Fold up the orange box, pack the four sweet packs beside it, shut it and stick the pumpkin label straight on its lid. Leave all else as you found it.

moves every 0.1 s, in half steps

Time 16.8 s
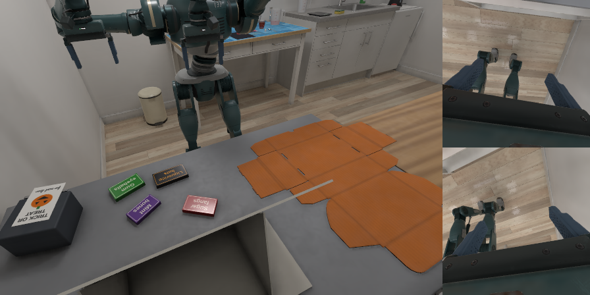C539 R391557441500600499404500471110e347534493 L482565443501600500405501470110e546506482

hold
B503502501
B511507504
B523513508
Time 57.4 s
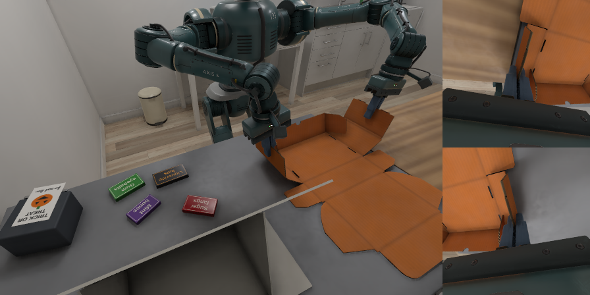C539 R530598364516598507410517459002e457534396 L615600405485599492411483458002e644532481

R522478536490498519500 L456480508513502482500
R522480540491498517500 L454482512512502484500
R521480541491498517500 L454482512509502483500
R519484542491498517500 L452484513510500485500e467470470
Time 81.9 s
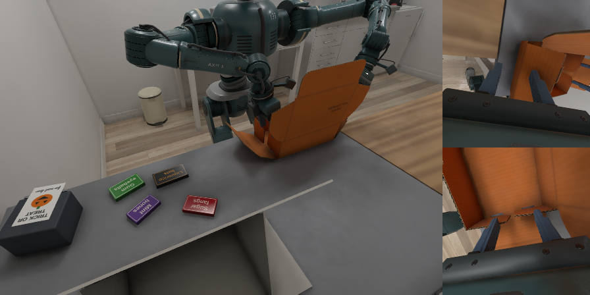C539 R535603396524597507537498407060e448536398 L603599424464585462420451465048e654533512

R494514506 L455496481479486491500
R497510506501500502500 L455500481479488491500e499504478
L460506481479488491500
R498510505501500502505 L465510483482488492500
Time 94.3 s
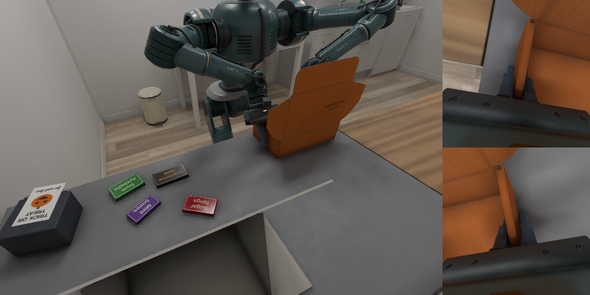C539 R535617394521585452408500461020e463535395 L589618419520585452408500461015e638535472

R500496500
R501490502500498500500 L501494502499498498500
R497464511 L495466512
R489434522501500502503e481454511 L488434523501500502503
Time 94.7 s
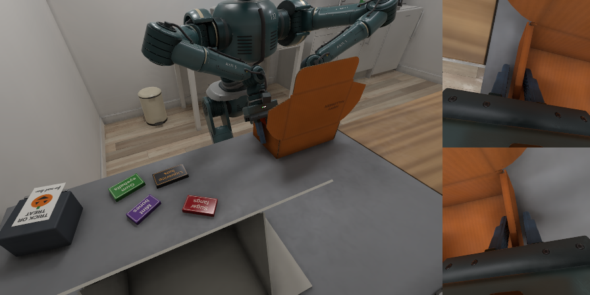C539 R535612396521585452409500460028e462533395 L588613421522585452409500460028e639533473

R483416523514500508500e472436520 L490418531516500507500
R481420520528498514512 L498414529527500512500
R477440508535492517500 L519416522527500512500
R470462500534484520517 L545422516519500510500
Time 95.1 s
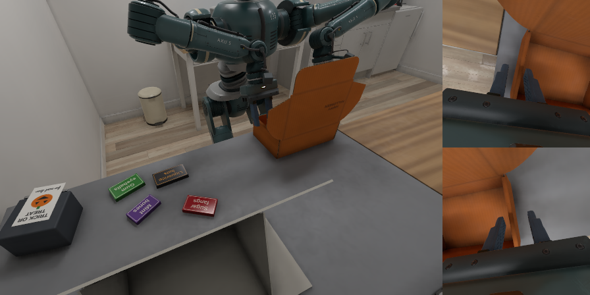C539 R530597399514594470410499456044e454522400 L590596426515593466408500460028e642522482

R467478493531478519500 L568428511510500506500e532480583
R464488488528474517519 L577434503504502503503e529488582
R460496481527472515500 L566448495497514502500e528504576
R458498473525472516511 L551462490489526504500e525518571
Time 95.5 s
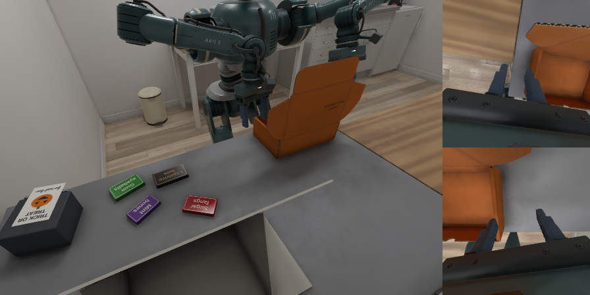C539 R522594396506599492420500439072e446523402 L605583426510593466406498466031e648520499

R453498460519470514500 L534476488482540505500
R448500447513470511500 L523486487479552507500
R442502432506470506500 L514490488477558508500
R439504419501470502500 L514490488475558509500
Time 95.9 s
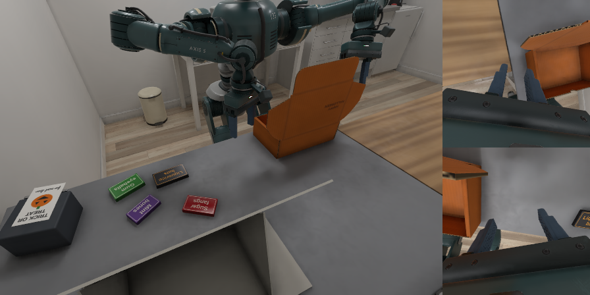C539 R510594384501600500435501424074e440527404 L609580424489587452401489503031e653528514

R438504413500472500500e470514512 L513490486474558507500
R439504410498472501500e480510509 L512492484474558507503
R439502410498472501500e487510505 L510492485475558509500
R439504410498472501500e492512502 L510492485475558509500
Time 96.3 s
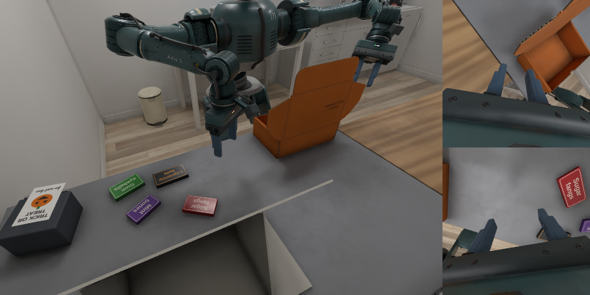C539 R497595366501600501452501412074e435530406 L612578421462576448412487545034e655536522

R439504410498472501500e499510498 L511492483475558509500
R439508410500472500500 L511492483474558507500
R445514409500472500500 L509492483474558507500
R453524412498474501500 L510492485475558509500
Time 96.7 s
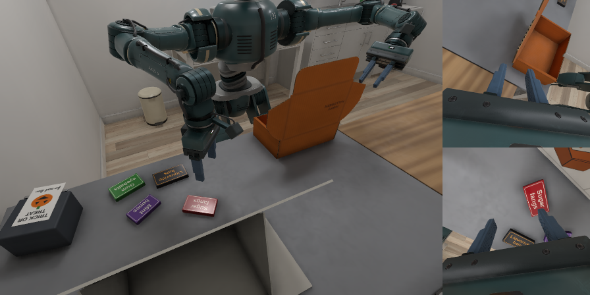C539 R485597347501600501470501405074e437533404 L614576417437564457439493579034e655540518

R465534421498476501500 L508494486477552508500
R480538435498482501500 L505494488482540505500
R493526463498490501500 L502496495490522503500
Le499496489
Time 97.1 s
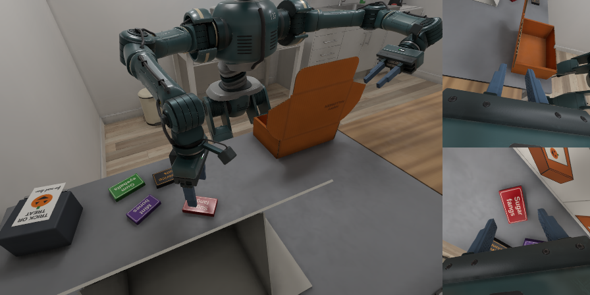C539 R480603336500600501480501402074e444537400 L615575415425558467459499591034e655544509

hold
L500500500
R500506500 L500502500500500500500
R500538504
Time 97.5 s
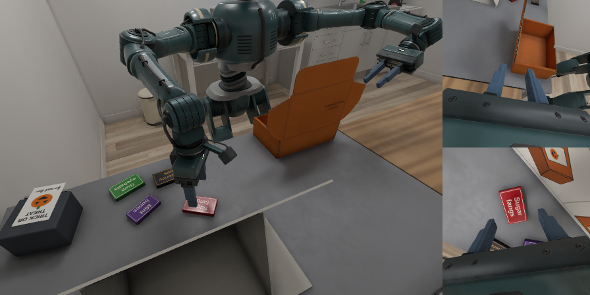C539 R480604336500600500481500402074e444537400 L615576415425557467460500592034e655543509

R501572511500502500500e499522498 L500500500
R500574509e503524496
R500554504499500498485e503518496
R500536500
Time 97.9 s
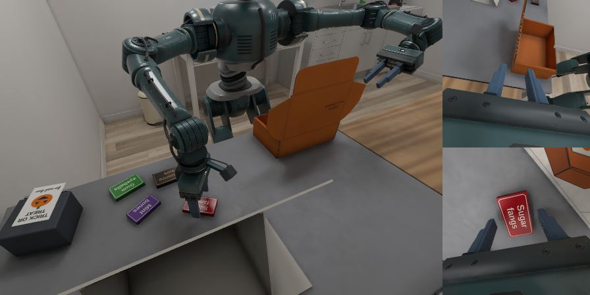C539 R481618337500600500480500402069e444542399 L615575415425557467460500591034e655543509

R500524500
R500514500
hold
hold
R500500500500500500485
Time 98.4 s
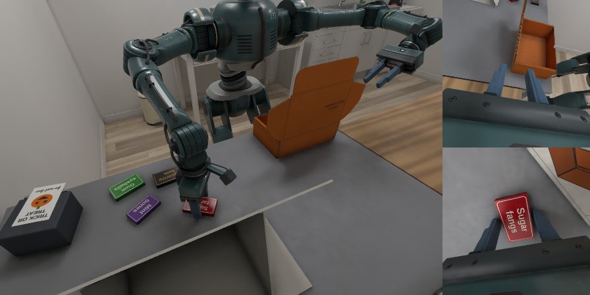C539 R480620337501600500480500402059e444543399 L615576415425557467460500591034e655543509

hold
hold
hold
hold
R500500500500500500493
R500500500500500500504
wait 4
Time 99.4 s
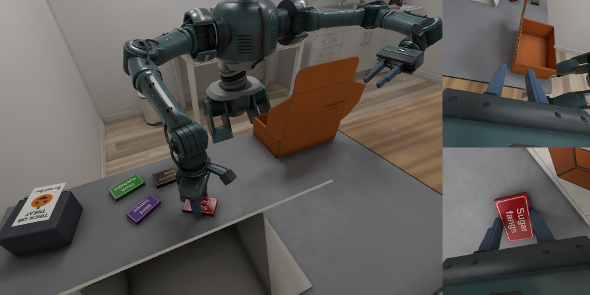C539 R480620337501600500480500402049e444543399 L615576415425557467460500591034e655543509

R502474503
R502444508501502502500
R506420519500506500500
R510412535500510500500e471456518
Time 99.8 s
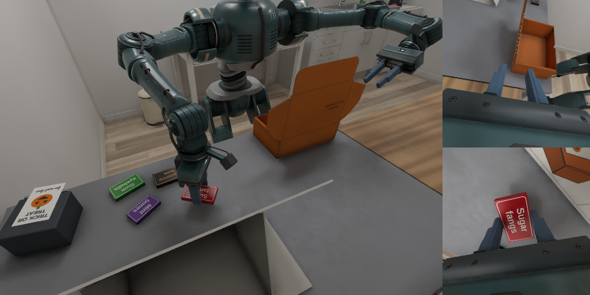C539 R482608340501600499477500403049e442539401 L615576415425557467460500592034e655543509

R519414551501514502500
R529424564501518502500
R544448576500526500500
R554470585500536500500
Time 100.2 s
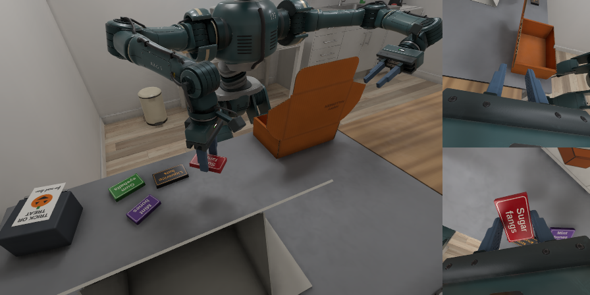C539 R489594354500600499462499407049e435532405 L615575415425557467460500592034e655543509

R558486589503538501500e497482506
R563494589502538499500
R566498589502538499500
R564498590502536499500
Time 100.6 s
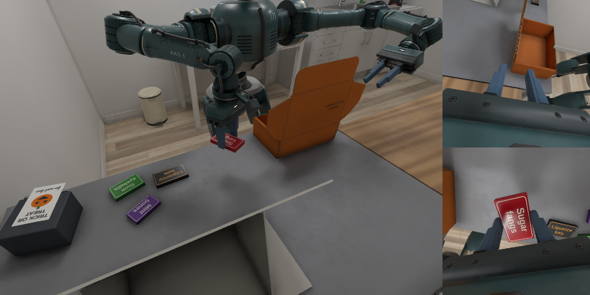C539 R502593373500600500438499422049e435529406 L615575415425557467460500592034e655543509

R563498589500536500500e523482492
R565498588500536500500e537474489
R571498582502536499500
R577498576502534499500
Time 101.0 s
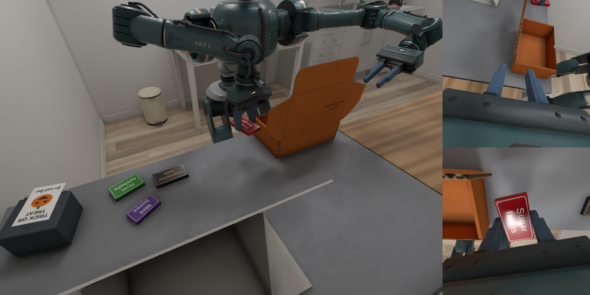C539 R516592391500600500420500440049e443524403 L615576415425557467460500592034e655543509

R584500565500526500500
R591502557500516500500e591478479
R598504549502512499500e600480483
R600504541501510497500e603488488
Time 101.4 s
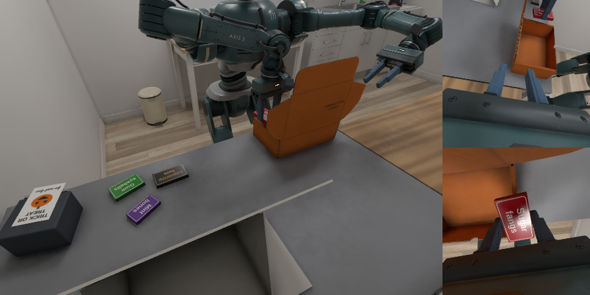C539 R536593402499600500413499450049e461520399 L615576415425557467460500591034e655543509

R601504538499510498500e604494493
R601504538500508500500e606496501
R603504537500508500500e605500508
R600510536499510498500e601508513
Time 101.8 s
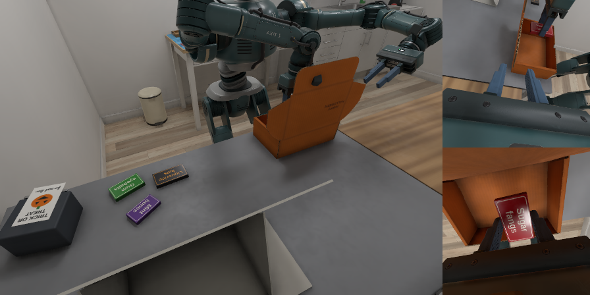C539 R558594410499600500410499456049e484519399 L615576415425557467460500591034e655543509

R586528532499508498500e587518513
R569550526501506497500e572528510
R537574514
R514586504
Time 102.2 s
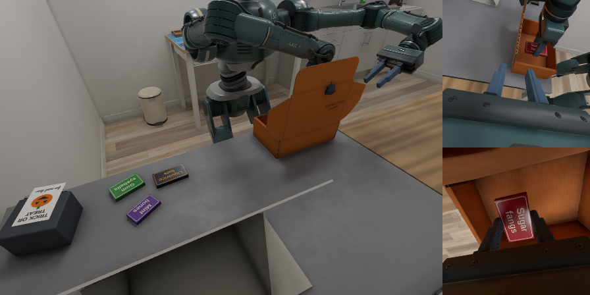C539 R570606414500600500408500460049e500525401 L615575415425557467460500591034e655543509

R500582500
R497564499
R497544499
R500530500500500500510
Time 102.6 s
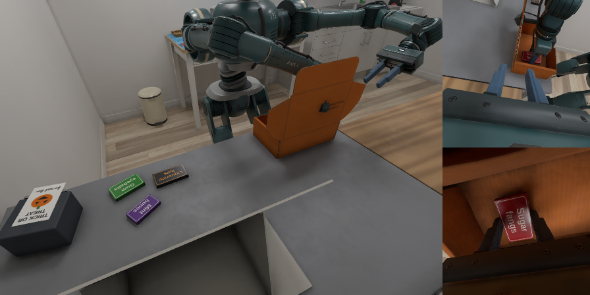C539 R569618414500600500409500460049e503533400 L615576415425557467460500591034e655543509

R500516500500500500505e505504502
hold
hold
R500500500500500500510
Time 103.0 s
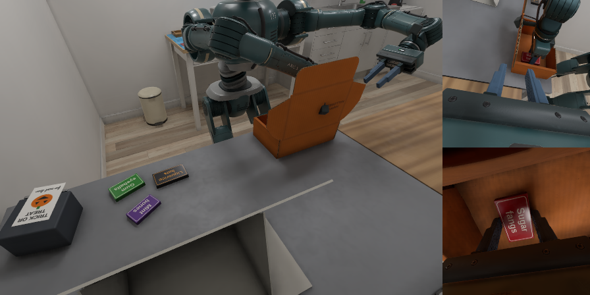C539 R570620414500600500409500460055e503533400 L615576415425557467460500591034e655543509

hold
hold
hold
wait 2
R498454501
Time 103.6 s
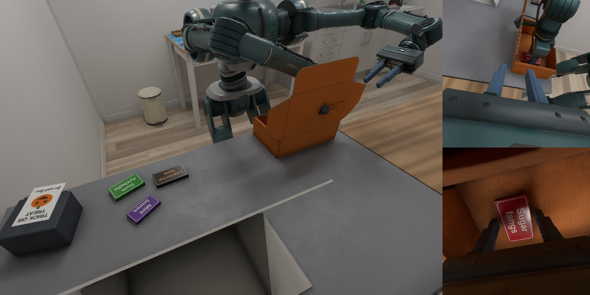C539 R569619414500600500409500460064e503533400 L615576415425557467460500591034e655543509

R497410502
R491388500e472436507
R479400496498498501504
R448430481500486500500
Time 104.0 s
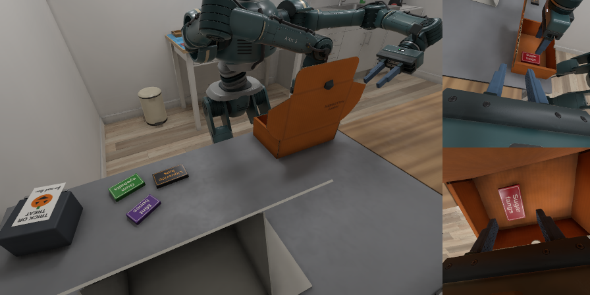C539 R566597414500600499409500458068e497522401 L615576415425557467460500592034e655543509

R416464469501474502503
R398488460501470502500e396496482
R397496459501470502503e396498489
R398498460500472500500e392504496
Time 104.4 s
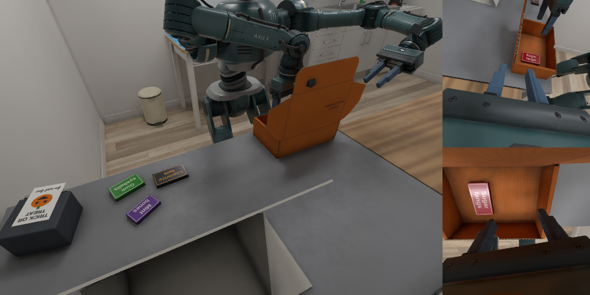C539 R545594406500600500420500440074e477520398 L615575415425557467460500592034e655543509

R397498459500472500503e390508504
R395500460501470502500e391512510
R397498459501470502500e395516517
R397498459501468502500e397520525
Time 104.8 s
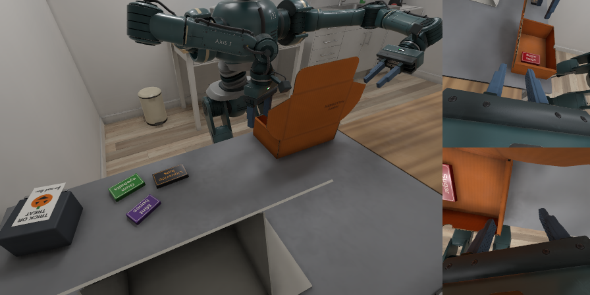C539 R524594397500600500435500424077e453523400 L615575415425557467460500592034e655543509

R399500458500464500500e401524532
R400502455500458500500
R400502452501454502503
R401502450499452503500
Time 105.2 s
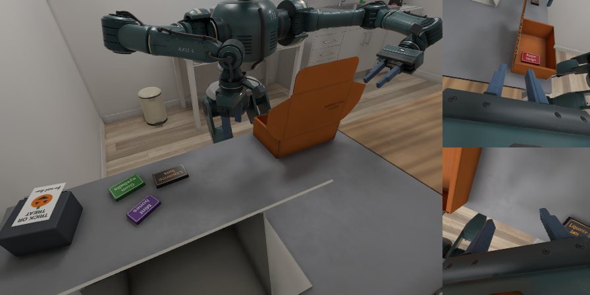C539 R502594388500600500461500408080e433529407 L615575415425557467460500591034e655543509

R401504450499452503500
R401504450500452500500e440524545
R401502450500450500500
R401502450498450501500
